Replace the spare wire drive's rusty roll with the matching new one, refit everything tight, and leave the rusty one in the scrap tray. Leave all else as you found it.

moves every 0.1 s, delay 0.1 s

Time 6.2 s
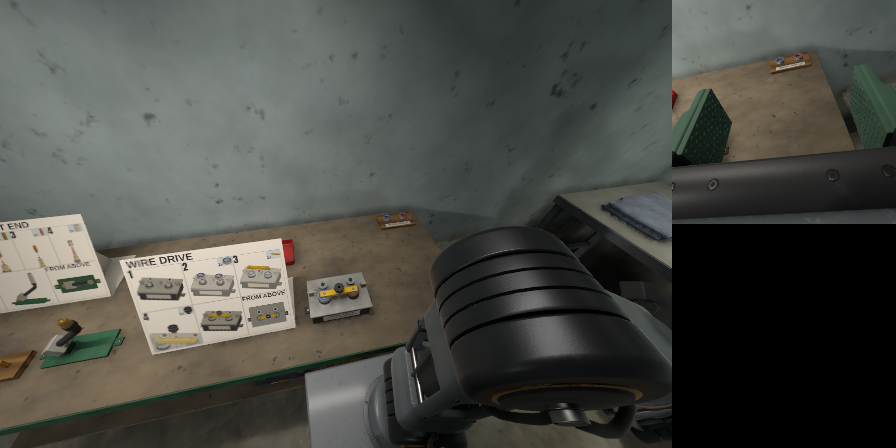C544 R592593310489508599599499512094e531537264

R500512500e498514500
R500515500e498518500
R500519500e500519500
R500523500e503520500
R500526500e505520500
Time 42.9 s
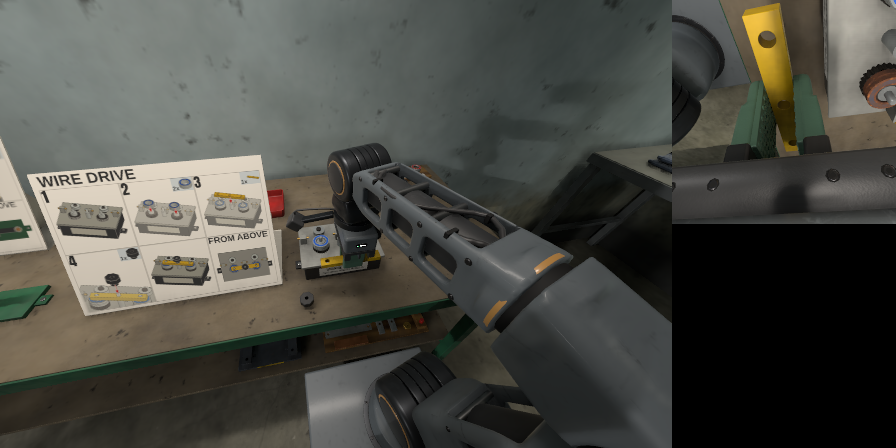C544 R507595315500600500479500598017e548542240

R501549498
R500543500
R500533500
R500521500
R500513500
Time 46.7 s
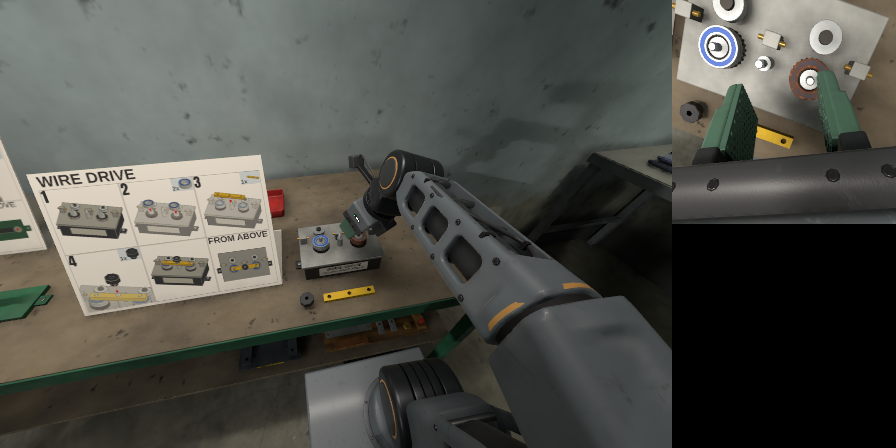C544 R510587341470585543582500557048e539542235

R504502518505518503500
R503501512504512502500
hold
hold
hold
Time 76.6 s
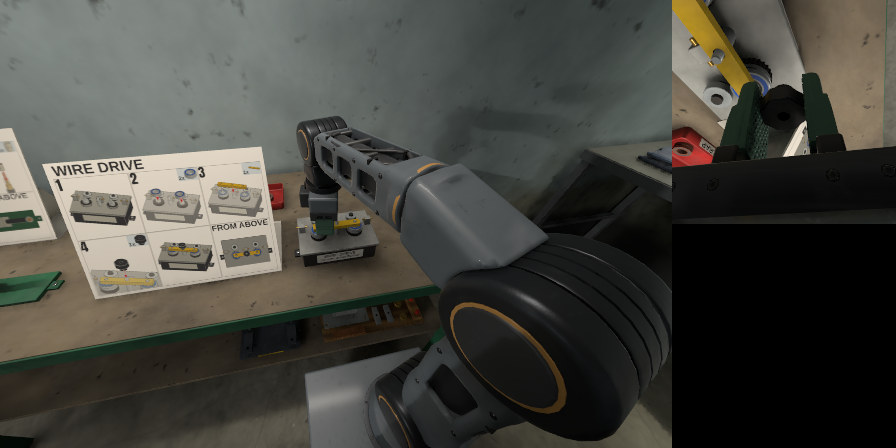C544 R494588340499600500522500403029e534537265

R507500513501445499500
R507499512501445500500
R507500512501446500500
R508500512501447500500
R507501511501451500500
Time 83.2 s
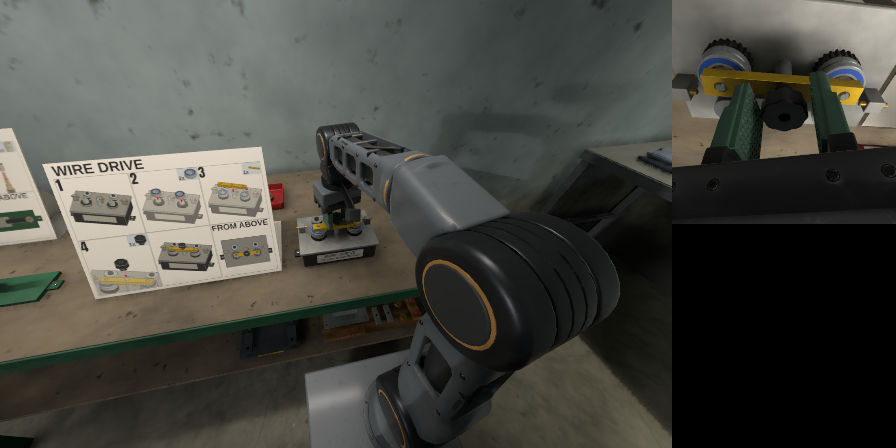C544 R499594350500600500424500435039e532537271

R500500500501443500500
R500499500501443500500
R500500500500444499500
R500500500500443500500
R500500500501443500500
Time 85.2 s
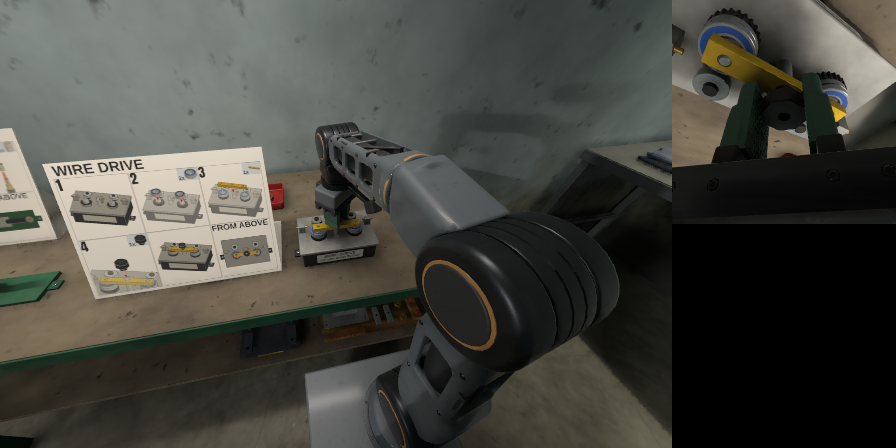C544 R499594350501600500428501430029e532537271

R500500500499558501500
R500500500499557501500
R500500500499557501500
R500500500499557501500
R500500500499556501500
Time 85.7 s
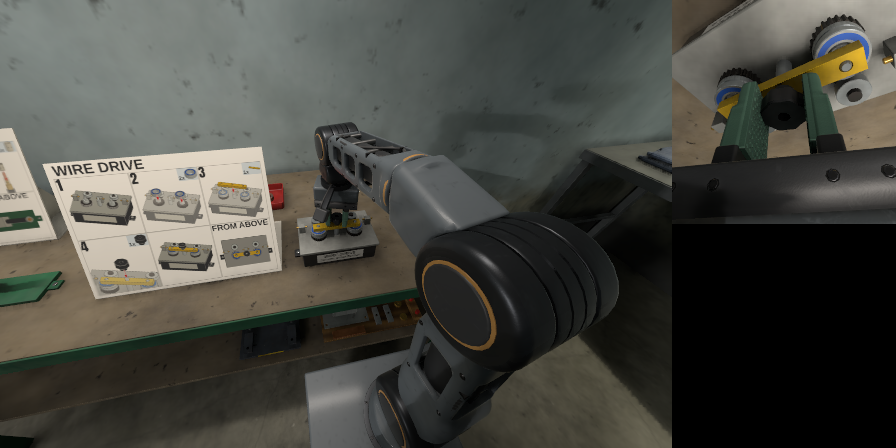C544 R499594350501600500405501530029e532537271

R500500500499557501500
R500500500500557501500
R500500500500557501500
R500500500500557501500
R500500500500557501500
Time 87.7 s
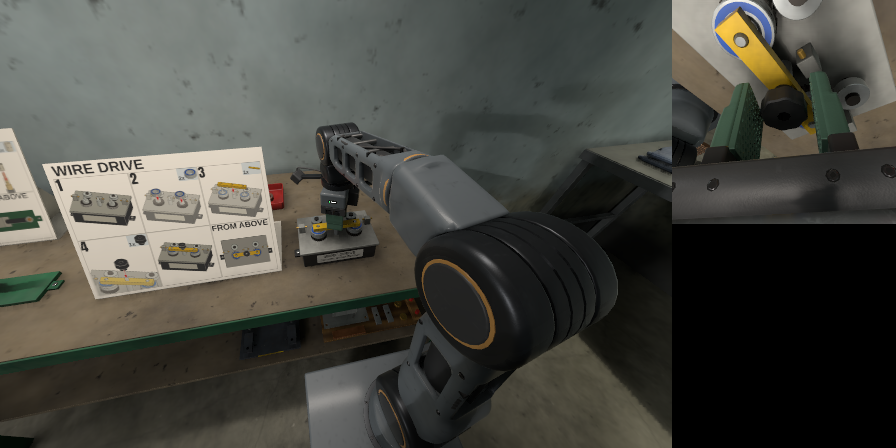C544 R499594350500600500497500600039e532537271

R500500500500443500500
R500500500500443500500
R500500500501443500500
R500500500501443500500
R500500500500443500500
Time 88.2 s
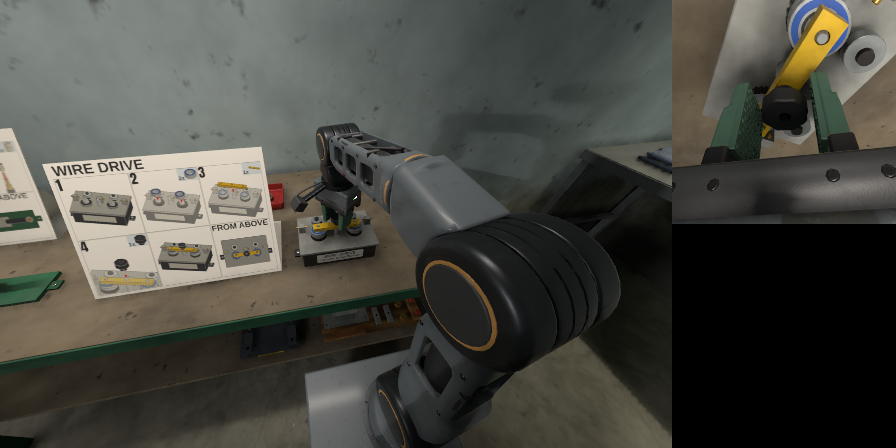C544 R499594350500600500411500545039e532537271

R500500500500443500500
R500500500501443500500
R500500500501443500500
R500500500501443499500
R500500501500443499500
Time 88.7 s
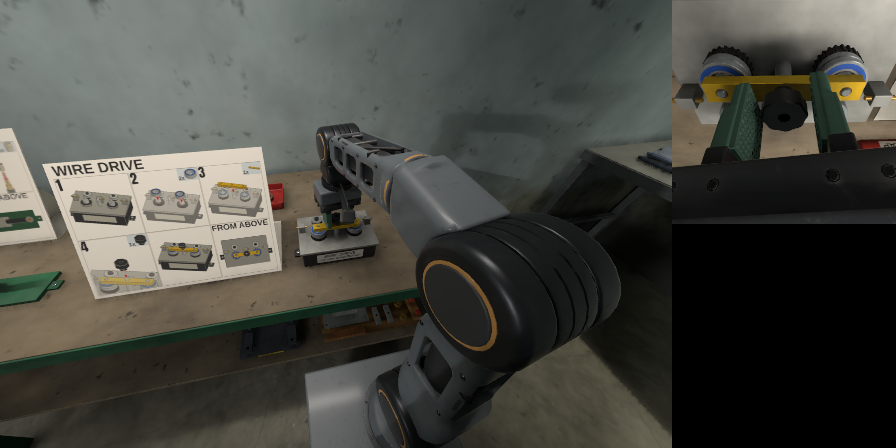C544 R499594350500600500418500443039e532537271

R500500500500443500500
R500500500500443500500
R500500500501443500500
R500500500501444500500
R501500500501444500500
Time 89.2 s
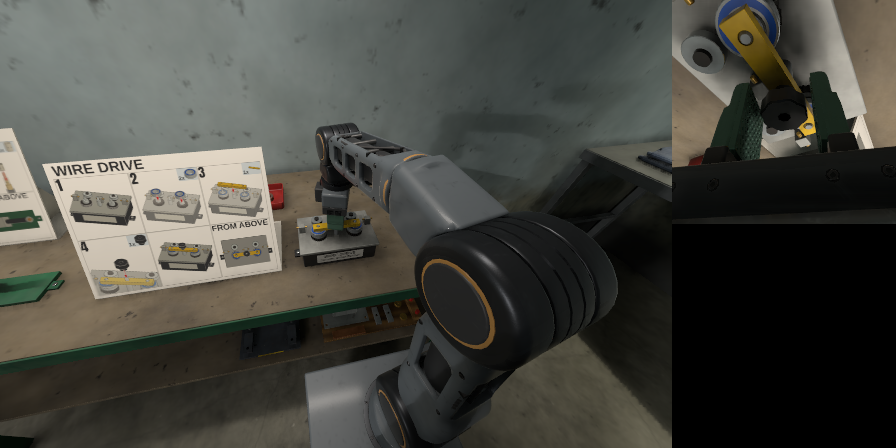C544 R499594350500600500510500401039e532537271

R500499500500443500500
R500500500500455500461
R500500500500479500500
hold
R500500500500500500500
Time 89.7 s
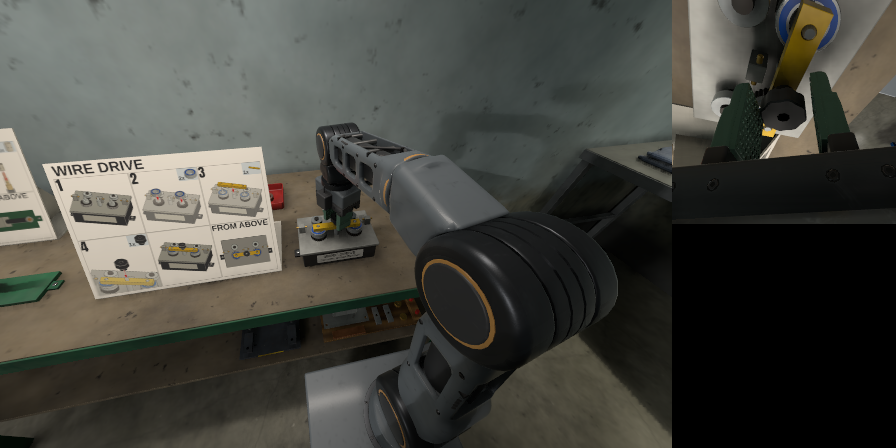C544 R499594350500600500566500425031e532537272

hold
hold
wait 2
R500500500500524500500
R500500500500548500500
R500500500500556500500
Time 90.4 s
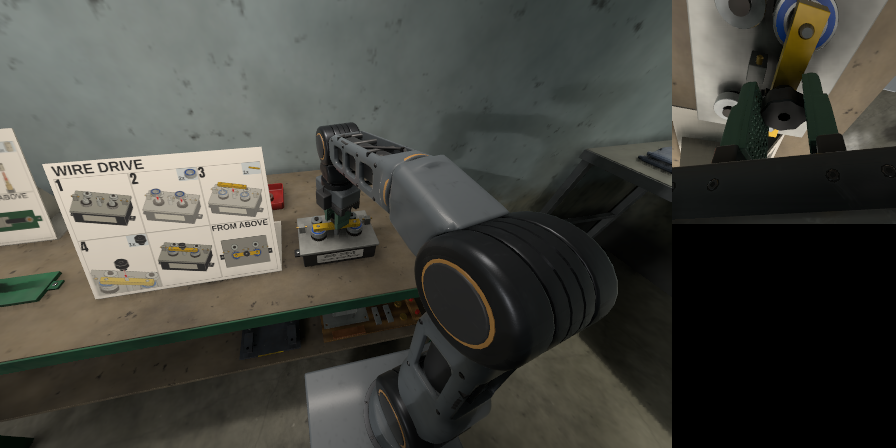C544 R499594350500600500546500411029e532537271

R500500500499557500500
R500500500499557500500
R500500500499557500500
R500500500499557500500
R500500500499557501500
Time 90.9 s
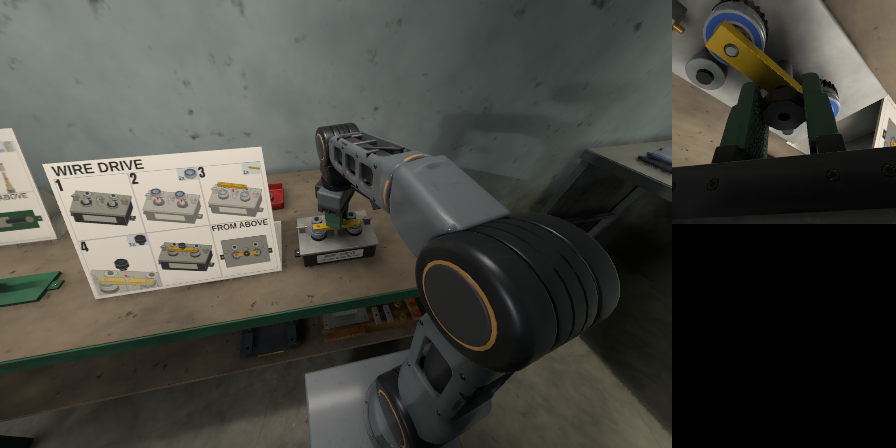C544 R499594350500600501445501417029e532537271

R500500500499558501500
R500500500499557501500
R500500500499557501500
R500500500499557501500
R500500500499557502500
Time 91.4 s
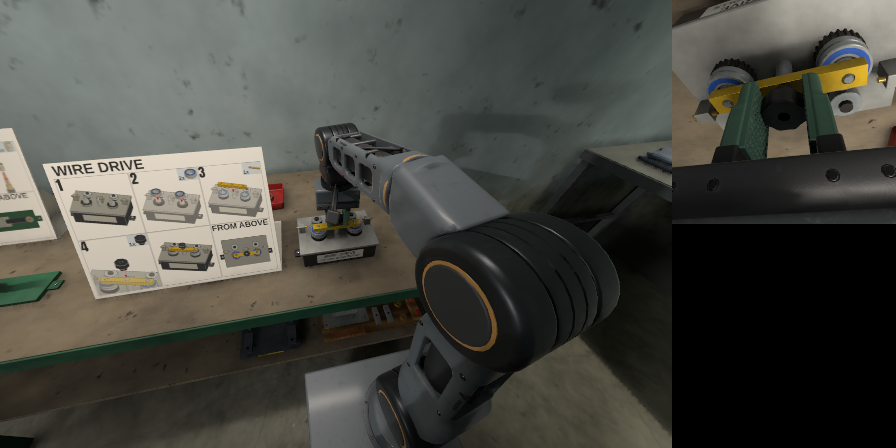C544 R499594350501600501400501509029e532537271

R500500500499557502500
R500500500499557502500
R500500500500557501500
R500500500500557501500
R500500500500556501500
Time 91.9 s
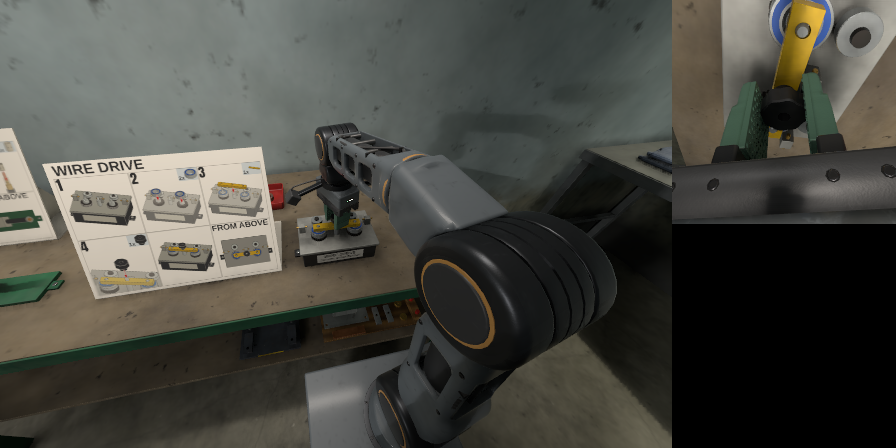C544 R499594350501600500470500596029e532537272

R500500500500556501500
R501500500500557501500
R501500500500557501500
R501500500500554501510
R500500500500534501500
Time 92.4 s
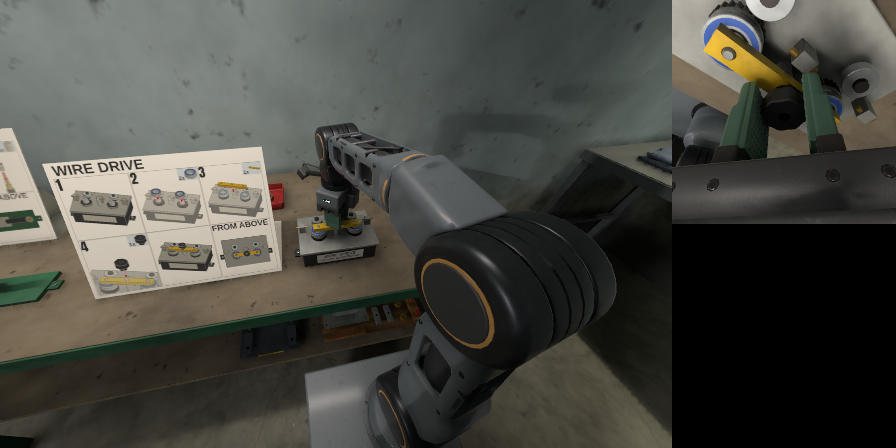C544 R499594350501600500560500580029e532537272

R500500500500512501500
hold
hold
hold
R500500500500496500500
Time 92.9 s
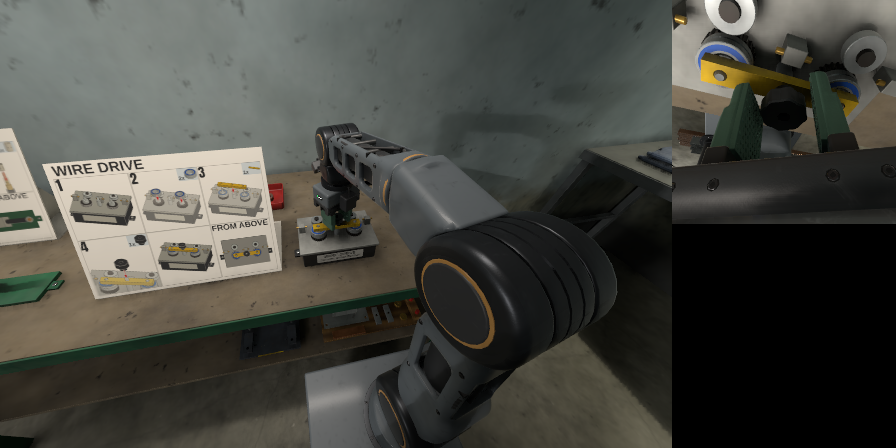C544 R499595350500600500575500566039e532537272

R501500500500476500500
R500500500501455500500
R500500500501446500500
R500500500500443500500
R500500500500443500500
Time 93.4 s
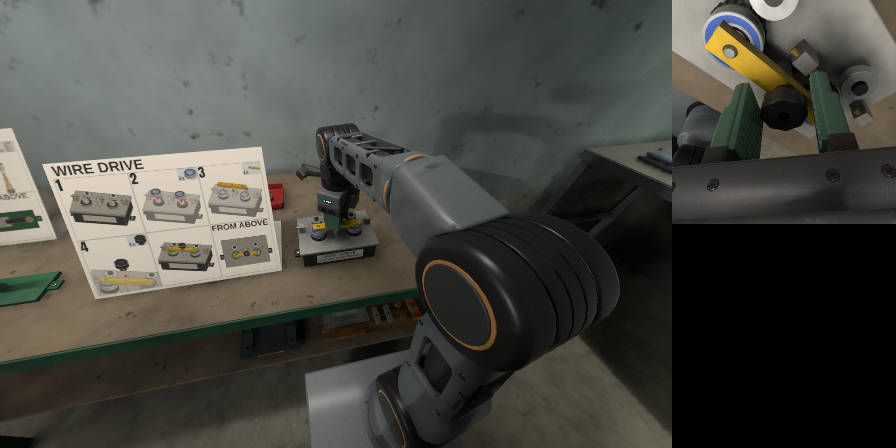C544 R499595350500600500518500598039e532537272

R500500500501443500500
R500500500501443500500
R500500500500444500500
R500500500500443500500
R500500500501443500500
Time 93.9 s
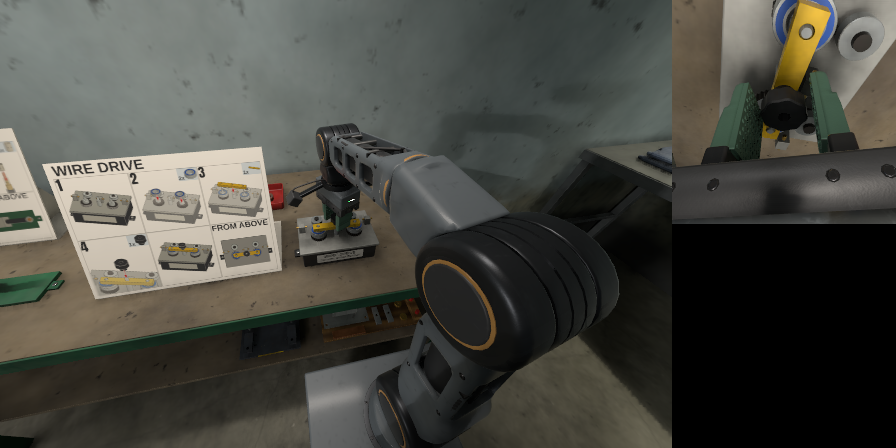C544 R499595350500600500422500563039e532537271

R500500500501443500500
R500500500500443499500
R500500500500443499500
R500500500501443500500
R500500500501443500500
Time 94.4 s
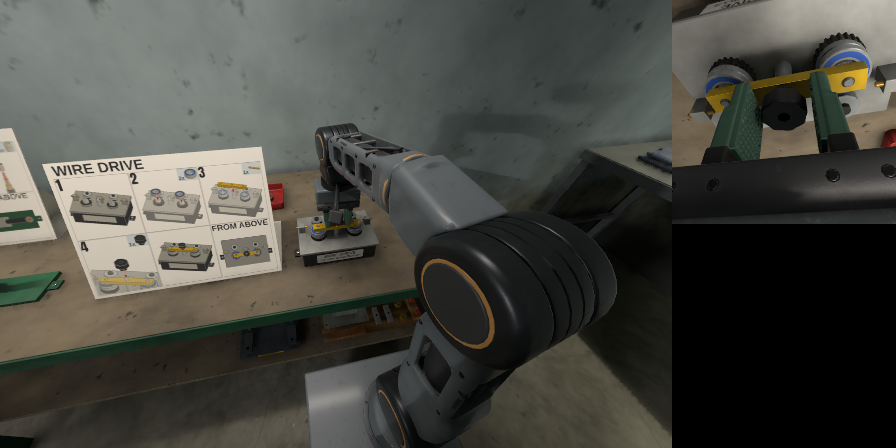C544 R499595350500600500412500452039e532537271

R501500500500443500500
R500500500500443500500
R500500500500444500500
R500500500501444500500
R500500500501443500500
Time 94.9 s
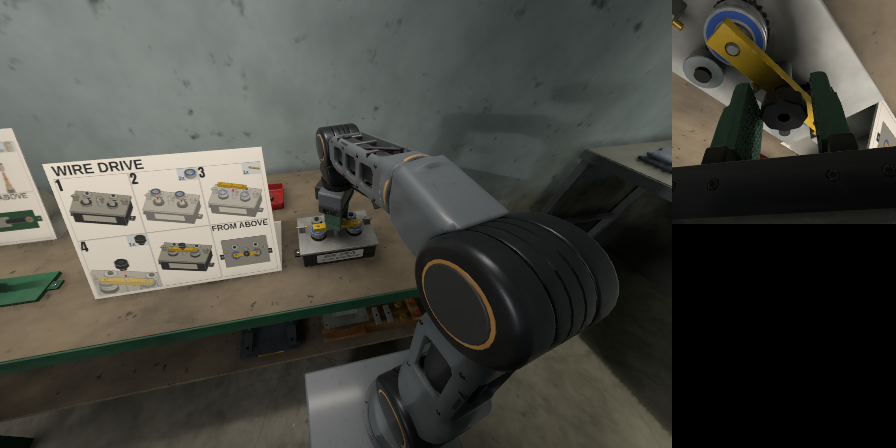C544 R499595350500600500489500401039e532537271

R500500500501443500500
R500500500500447500461
R500500500500467500500
hold
hold
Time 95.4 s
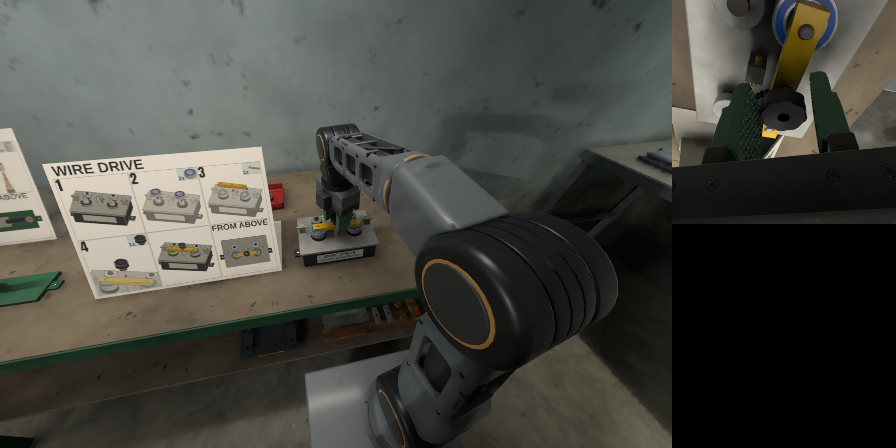C544 R499595350500600500566500425037e532537271

R501500500500500500500
hold
R501500500500504500500
R501500500500524500500
R500500500500546500500
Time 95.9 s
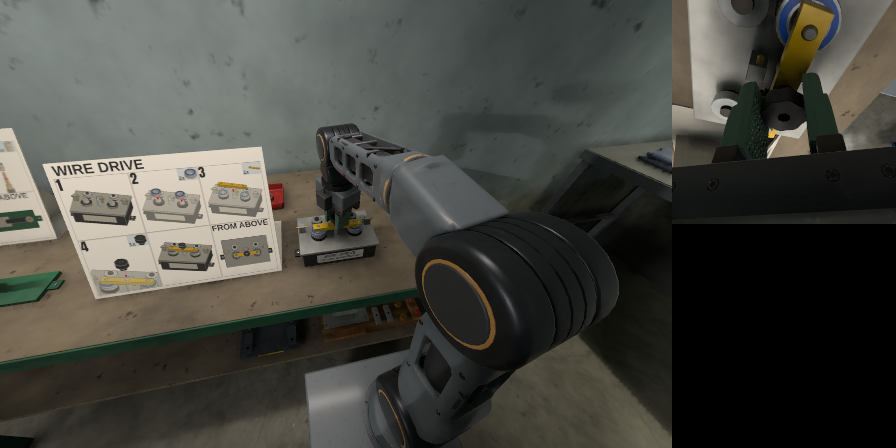C544 R499595350500600500561500421029e532537271

R500500500499556500500
R500500500499558500500
R501500500499558500500
R501500500499558500500
R500500500499558500500
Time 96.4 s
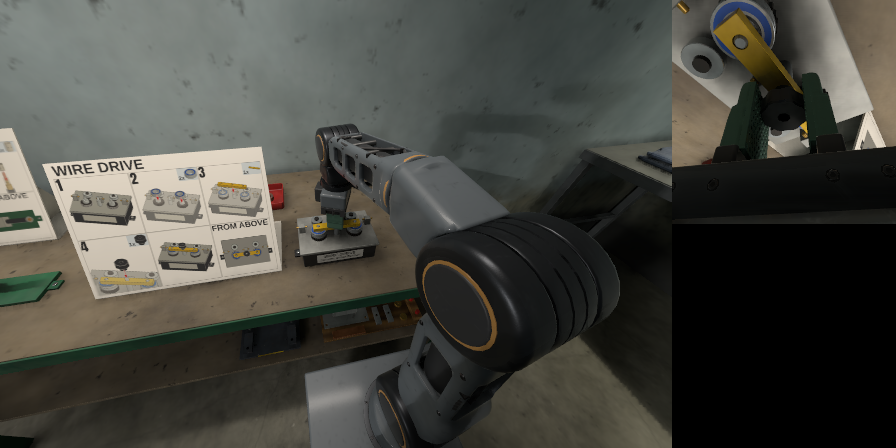C544 R499595350500600501462501408029e532537271

R500500500499559501500
R500500500499558501500
R500500500499558501500
R500500500499558501500
R500500500499558502500
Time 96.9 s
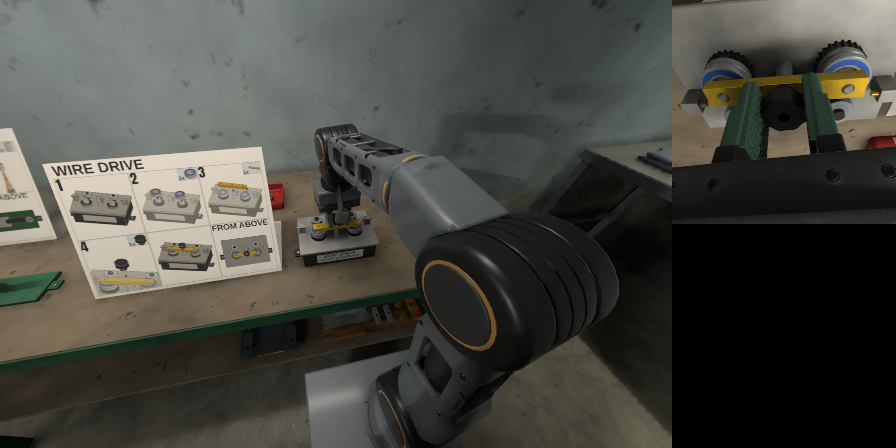C544 R499595350501600501400501492029e532537271

R500500500499558502500
R500500500499558502500
R500500500500558502500
R500500500500558501500
R500500500500558501500
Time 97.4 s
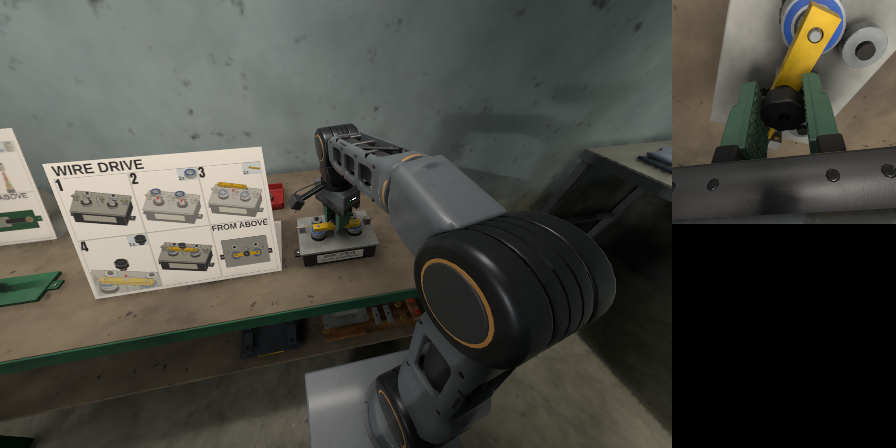C544 R499595350501600500446501584029e531537272

R500500500500558501500
R500500500500558501500
R500500500500557501500
R500500500500544501500
R500500500500532501500
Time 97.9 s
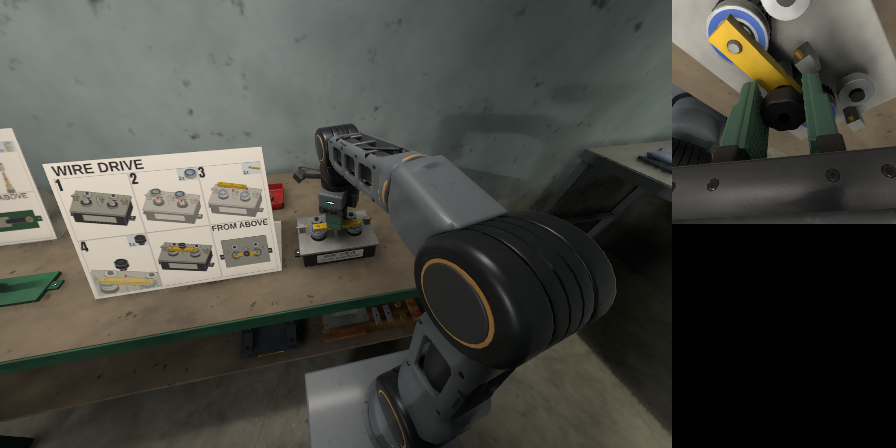C544 R499595350500600500545500589029e532537271

R500500500500527500500
R500500500500524500500
R500500500500516500500
hold
hold
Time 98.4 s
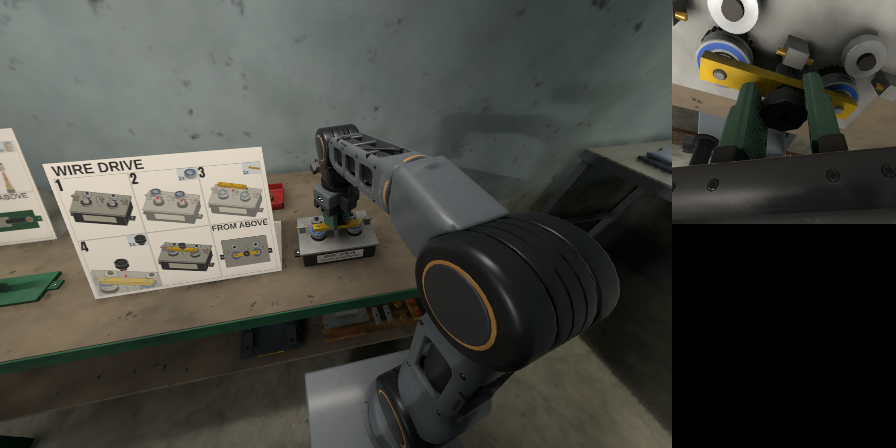C544 R499595350500600501573500568030e532537271

R500500500499503500516
hold
hold
hold
hold
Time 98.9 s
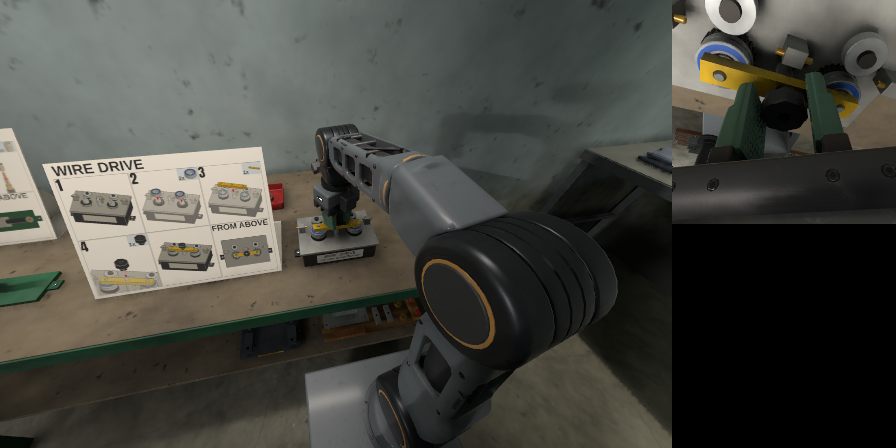C544 R499595350500600500575500567042e532537272

hold
R500498500
R500489500
R501478499501500501500
R501468498505498504500
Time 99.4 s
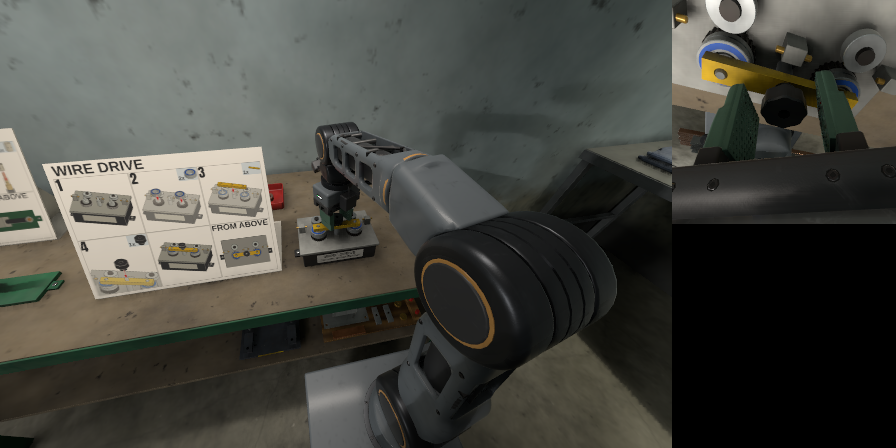C544 R499592350500600500575500566046e532537271

R501462496509497508524
R501463493516495515500
R501468490521493520500
R502472489521493520500
R501479492516495516500
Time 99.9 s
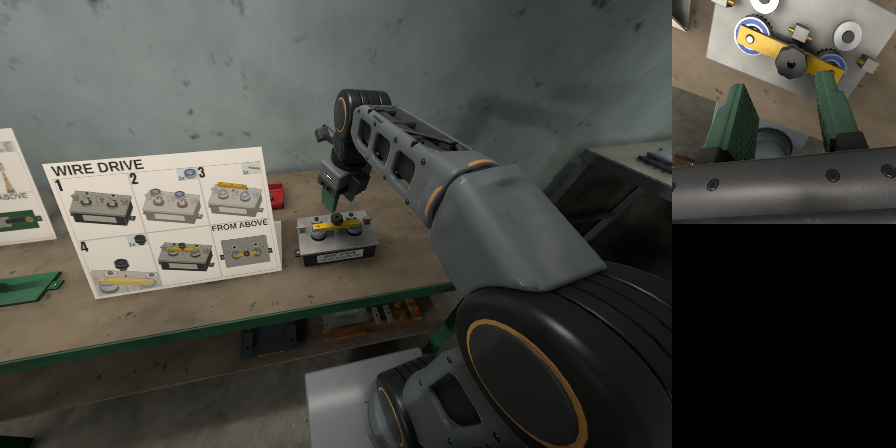C544 R500572346471592527568500573055e538538251

R500489497509498509500
R500496499503499503500
hold
hold
hold
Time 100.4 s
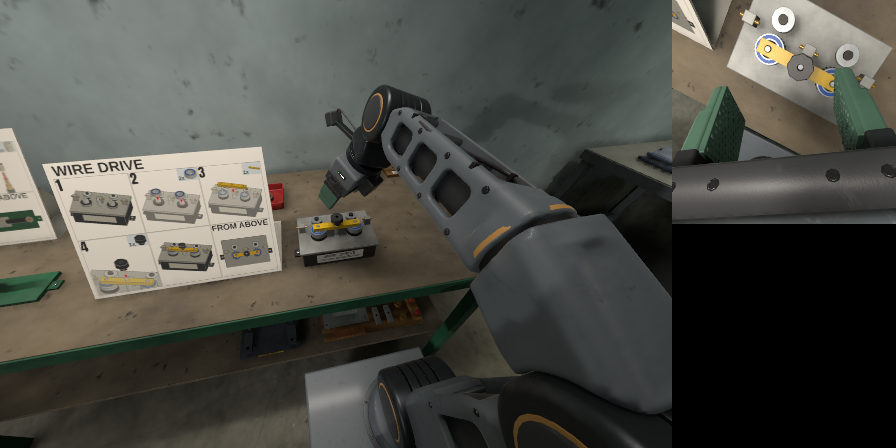C544 R500569345463587533566500575070e539539246

hold
hold
hold
hold
hold
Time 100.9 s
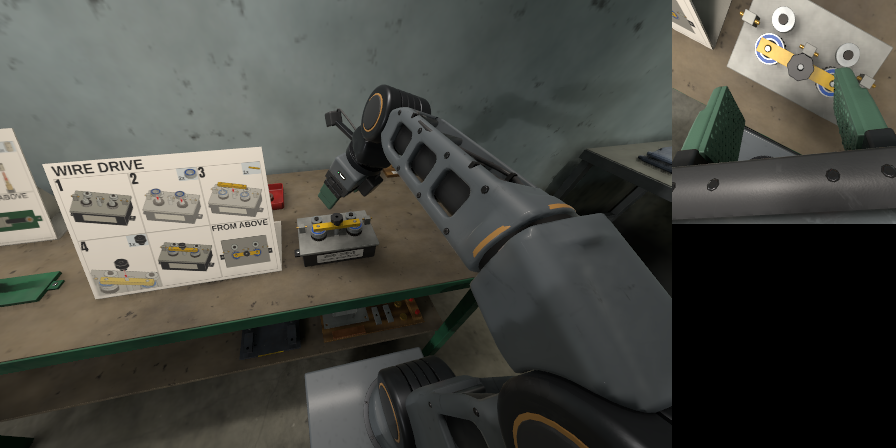C544 R500569345463587533566500575070e539539247

hold
hold
hold
hold
hold
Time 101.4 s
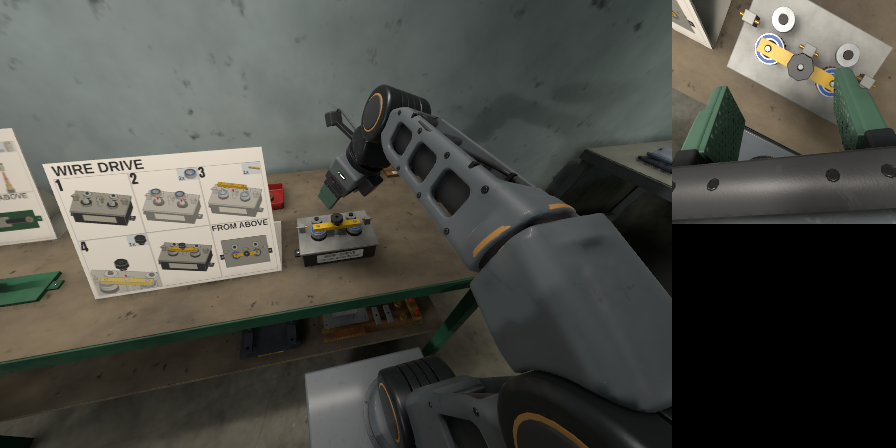C544 R500569345463587533566500575070e539539247

done
